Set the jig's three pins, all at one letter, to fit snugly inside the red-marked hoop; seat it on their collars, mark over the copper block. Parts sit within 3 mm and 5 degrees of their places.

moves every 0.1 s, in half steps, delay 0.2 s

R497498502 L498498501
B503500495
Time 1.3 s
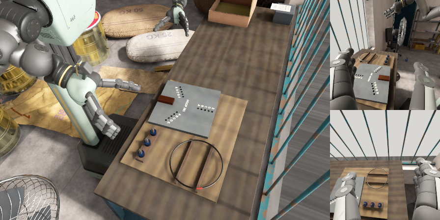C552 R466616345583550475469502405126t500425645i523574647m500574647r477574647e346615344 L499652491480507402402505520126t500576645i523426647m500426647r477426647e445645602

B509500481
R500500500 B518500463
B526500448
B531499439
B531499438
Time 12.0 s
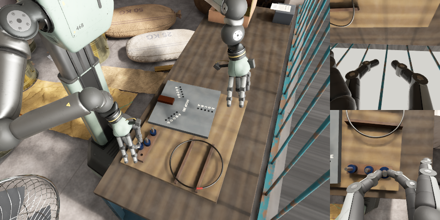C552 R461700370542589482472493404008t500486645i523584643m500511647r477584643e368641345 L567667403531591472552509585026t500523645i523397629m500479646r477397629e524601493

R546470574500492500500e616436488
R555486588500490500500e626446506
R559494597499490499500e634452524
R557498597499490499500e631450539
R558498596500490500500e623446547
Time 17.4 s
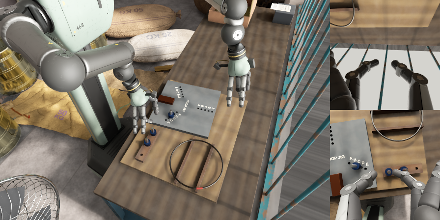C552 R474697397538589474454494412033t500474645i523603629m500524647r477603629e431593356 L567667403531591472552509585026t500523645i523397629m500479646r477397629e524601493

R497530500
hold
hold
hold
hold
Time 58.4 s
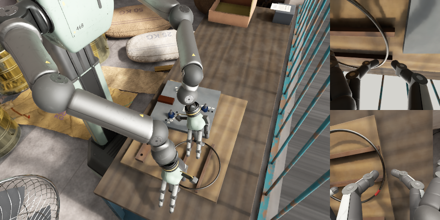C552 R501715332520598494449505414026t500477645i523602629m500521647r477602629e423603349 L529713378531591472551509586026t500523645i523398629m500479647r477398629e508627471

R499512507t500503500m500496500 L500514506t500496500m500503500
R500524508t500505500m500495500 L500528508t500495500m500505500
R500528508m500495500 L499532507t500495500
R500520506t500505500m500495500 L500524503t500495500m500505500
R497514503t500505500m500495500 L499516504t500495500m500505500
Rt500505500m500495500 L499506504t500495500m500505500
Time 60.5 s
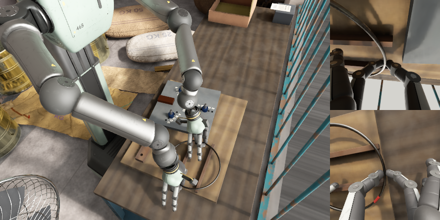C552 R501722333520598494449505414002t500489645i523588640m500508647r477589640e425608351 L530721379531591472551509586002t500511645i523410639m500491647r477410639e506630471

Ri500493503r500498501
Rr500498501
R499496504
hold
Rr500498501
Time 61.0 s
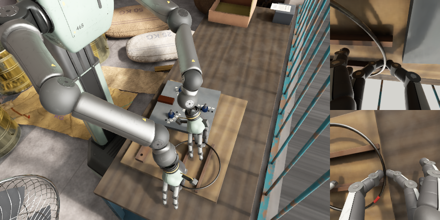C552 R501722333520598494449505414002t500489645i523579644m500508647r477585642e425608351 L530721379531591472551509586002t500511645i523419644m500491647r477419644e506630471

R500494503 L497494503
R500488503 L497488503
R499478504 L499480501
R497470503r500498501 L499470501
R499464501 L497466503
R499464504 L499466504
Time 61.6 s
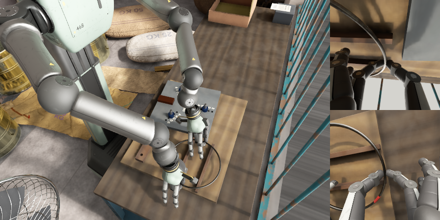C552 R501719333520598494449505414002t500489645i523578644m500508647r477583643e424606351 L530718379531591472550509586002t500511645i523419644m500491646r477419644e507630471

R499472504 L500472503
hold
hold
L497498503
L497498503
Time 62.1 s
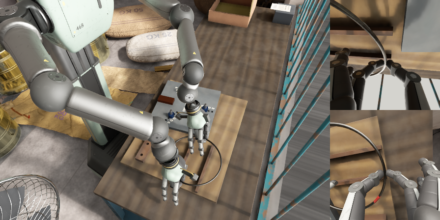C552 R501713333520598494449505414002t500489645i523578644m500508647r477581644e423602349 L530712379531591472551509586002t500511645i523419644m500491646r477419644e508627472

R499488504 L499490504
R497474506 L499476504
R495460517500504500500 L500462514500504500500
R491452538500508500500 L504452531500508500500
R486458564500512500500 L507458551500512500500t500493497i500502500m500509497r500502500e535478550
R483474585500518500500 L511476568500518500500e540484568
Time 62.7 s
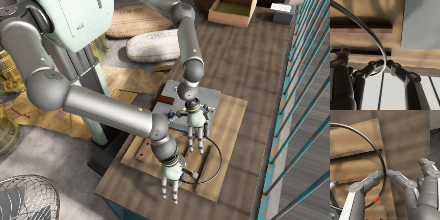C552 R501709334520598494448505415002t500489645i523578644m500508647r477581644e422599348 L530708380531591472552509585002t500511645i523419644m500491646r477419644e510625473

R482490598500522500500 L512490575500522500500
R480498602500522500500 L514496576500522503500i500501501m500509496r500501501
R479500604501522501500 L514498576500522503500
R480500602501522501500 L509500575500522500500
R480498602500522500500 L508498573500522500500
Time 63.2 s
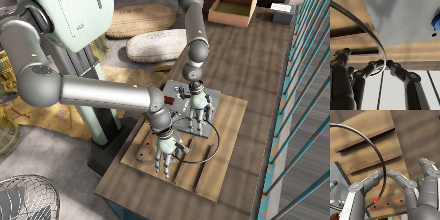C552 R497703356520598490435505424002t500489645i523578644m500508647r477581644e420595347 L533702396526591467565509575002t500511645i523421644m500491647r477421644e520622493

R482498601500520500500 L509498572500522500500
R483498602500520500500 L509498569500520500500
R483500605501522501500e554508545 L508500571501520501500
R483498602501522501500 L506500569501522501500
R485498601500522500500 L506498569500522500500e498484569
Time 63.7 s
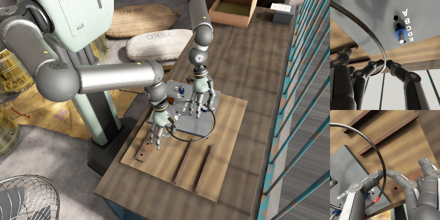C552 R492703384517598486421505439002t500489645i523578644m500508647r477581644e429597353 L536702416519591463579508561002t500511645i523422645m500491647r477422645e524621516

R486498602500522500500e560502565 L505498568500522500500
R486498602500522500500e559492575 L505498565500520500500e495490528
R486502597500520500500e556492578 L503502561499520501500
R488508582500518500500e545490572 L502506554499518501500e492494531
R490514560500512500500e531500557 L498514540500512500500e491506530
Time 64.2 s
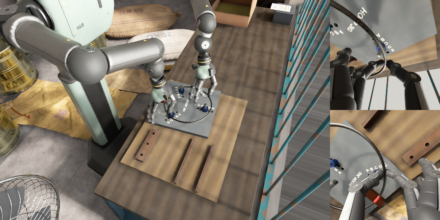C552 R488703411514598483410505457002t500489645i523578644m500509647r477581644e444597370 L538702434511591460590508544002t500511645i523422645m500491647r477422645e523617535

R492522531501506501500e517516532 L496522521500506500500e493514516
R497520509 L497518506500502500500
R497510500501502499500
hold
hold
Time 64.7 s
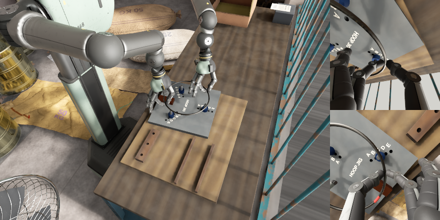C552 R487707425511598482406504466002t500489645i523578644m500509647r477581644e451598382 L539707444506591459594509534002t500511645i523422645m500491647r477422645e521617543

R497498503
hold
hold
R497500497 L496498496
hold
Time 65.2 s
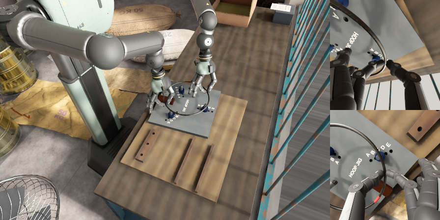C552 R487708425512598482406505466002t500489645i523578644m500509647r477581644e451599382 L539707444506591459594509534002t500511645i523422645m500491647r477422645e521617543

hold
hold
R497508500 L494508500
R496520499 L494518500
R496524499 L496522499
